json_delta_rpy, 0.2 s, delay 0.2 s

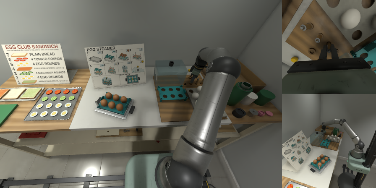R 630 -285 50, 0 0 -100, -79 61 0, 13. Base. Head -2 49. Camera 10 147 626, 65 -3 -76, -4 -100 0

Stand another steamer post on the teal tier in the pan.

{"arm": {"position": {"x": -1.0, "y": 0.5, "z": 17.5}, "grip": 0.07}}
